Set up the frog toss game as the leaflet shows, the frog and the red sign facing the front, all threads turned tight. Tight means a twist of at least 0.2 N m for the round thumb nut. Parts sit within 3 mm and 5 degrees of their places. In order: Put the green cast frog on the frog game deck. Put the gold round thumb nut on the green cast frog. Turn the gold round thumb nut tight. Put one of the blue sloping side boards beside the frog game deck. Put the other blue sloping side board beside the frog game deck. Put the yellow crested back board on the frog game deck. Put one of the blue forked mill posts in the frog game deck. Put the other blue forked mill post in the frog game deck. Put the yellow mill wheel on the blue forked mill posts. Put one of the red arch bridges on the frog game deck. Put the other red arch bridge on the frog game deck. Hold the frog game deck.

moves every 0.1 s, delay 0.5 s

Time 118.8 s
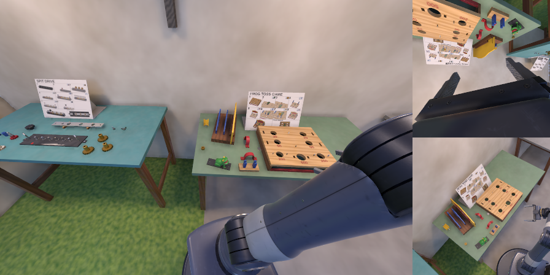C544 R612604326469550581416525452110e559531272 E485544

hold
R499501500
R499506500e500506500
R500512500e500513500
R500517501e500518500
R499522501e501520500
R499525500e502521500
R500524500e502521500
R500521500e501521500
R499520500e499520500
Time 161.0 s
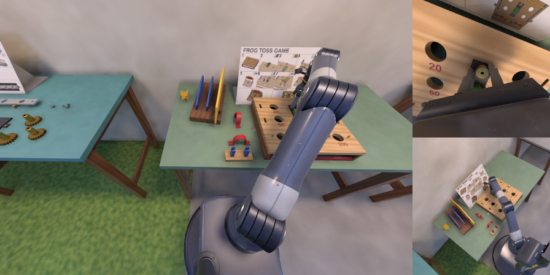C552 R620619391500600500569500572034e574554320 E500553

R499499499501445500466
R500499499501466500500
R500499499
hold
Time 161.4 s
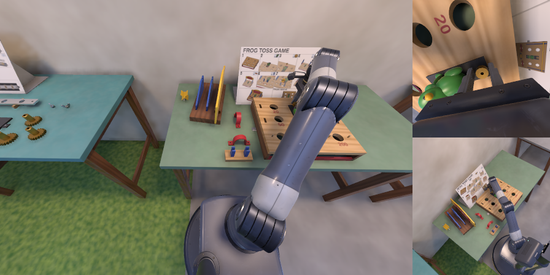C552 R620619390500600500488500599034e574554320 E500553

R500499500500500500500
hold
hold
R500499500500525500500
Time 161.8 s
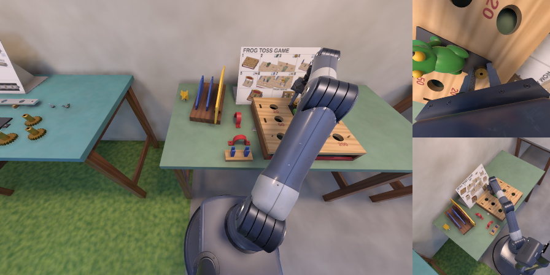C552 R620619391500600500431500573026e574553320 E500553

R500500500500550500500
R500500499500558500500
R500499499500558500500
R500499499500558500500
R500499498500559500500
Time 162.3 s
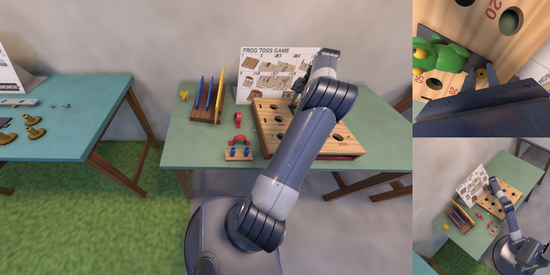C552 R620619391500600500443500582026e574554320 E500553

R500500498500559501500
R500500498500559501500
R500500497500558501500
R500500497500558501500
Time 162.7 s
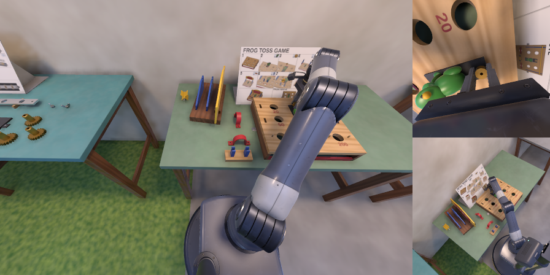C552 R620619391500600500527500596026e574553320 E500553

R499500497499558501500
R499500496499559501500
R498500496500559501500
R498500496500559501500
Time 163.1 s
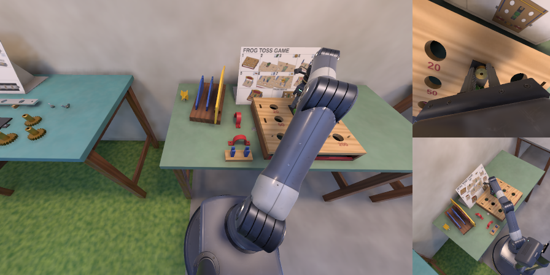C552 R620619391500600501592499539026e574553320 E500553

R498500497499559502500
R497500497500559502500
R497500497500559501500
R497500497500558501500
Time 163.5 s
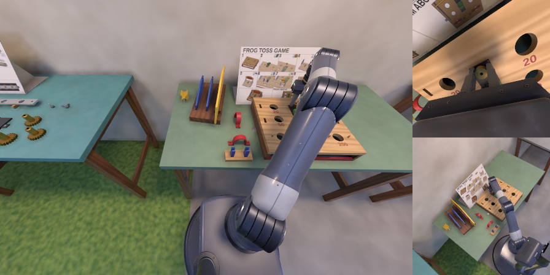C552 R620619391501600501589499454026e574553320 E500553

R497500498500559502500
R497500498501558502500
R497500499501558501500
R497500499500558501500
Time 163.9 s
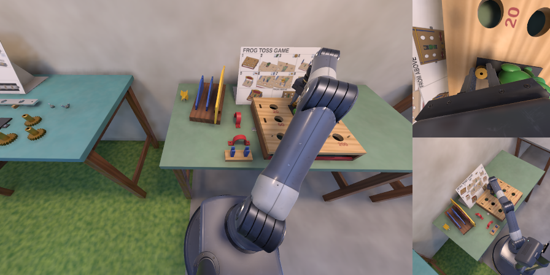C552 R620619391501600500520500402025e574554320 E500553

R497500499500559501500
R497500499500558501500
R498500500500551501500
R498500500501541501500
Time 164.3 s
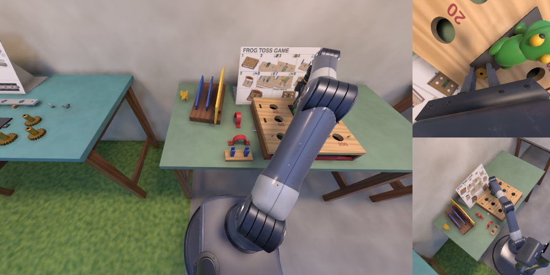C552 R620619391501600500436500423025e574554320 E500553

R498500500501530501500
R498500500500519501510
R498499500500509501509
hold
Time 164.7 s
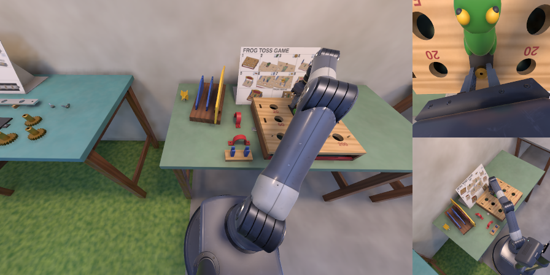C552 R620619390501600499400501496025e574554320 E500553

R500499499
R500500499500496500500
R500500499500476500500
R500499499501454500500
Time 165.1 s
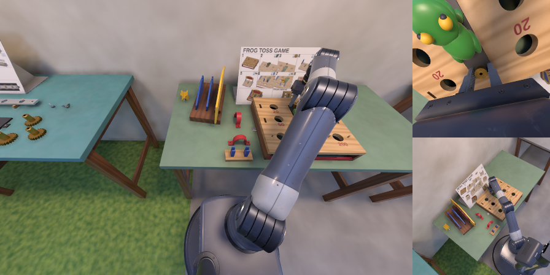C552 R620620391500600500404500528034e574554320 E500553

R500499499501444499500
R500499499500441499500
R499499499500441500500
R500499499500442500500
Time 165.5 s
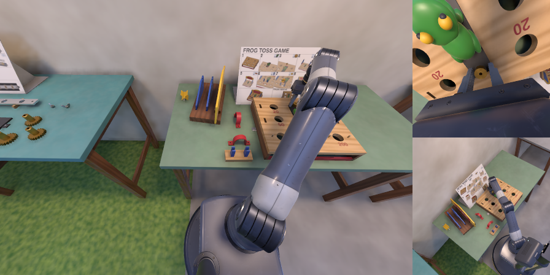C552 R620620391500600500401500513034e574554320 E500553

R500499499500442499500
R500499499500442499500
R499499499500442500500
R500499499500441500500
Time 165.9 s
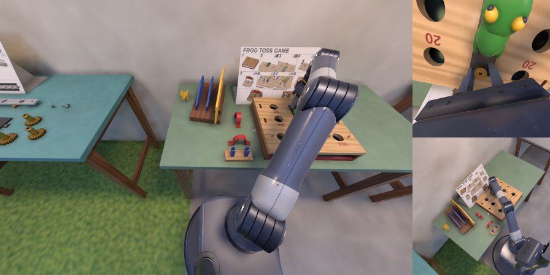C552 R620620391500600500426500433034e574553320 E500553

R500499500500441500500
R500499500500442500500
R499499499500442499500
R500500499500441499500
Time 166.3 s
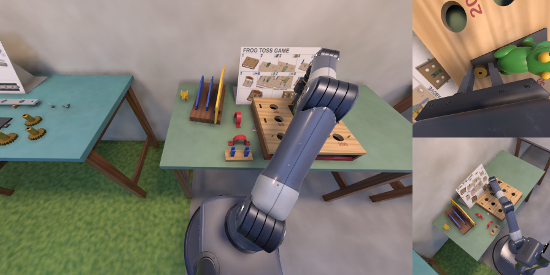C552 R620620390500600500505500400034e574553320 E500553

R500499499500441500500
R500499499500442500500
R499499499500442499500
R499499499500442499500
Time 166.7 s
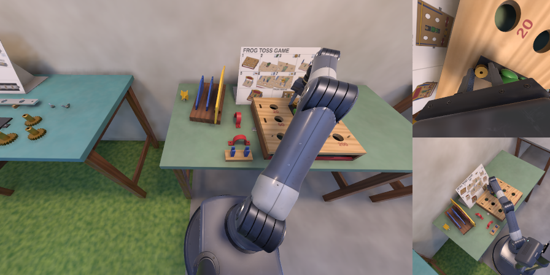C552 R620620391500600500580500441034e574553320 E500553

R500499499500442500500
R500499499500442500500
R500500499500442499500
R500500499500442499500
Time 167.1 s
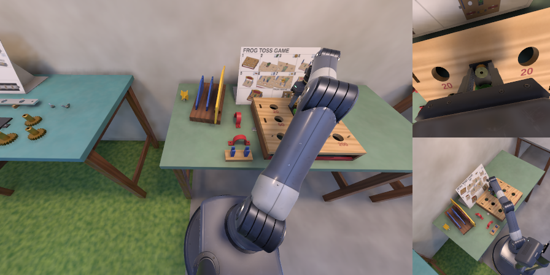C552 R620620391500600500597500525034e574553320 E500553

R500499500500442500500
R500499500500442500500
R499499499500441500500
R499499499500445500466
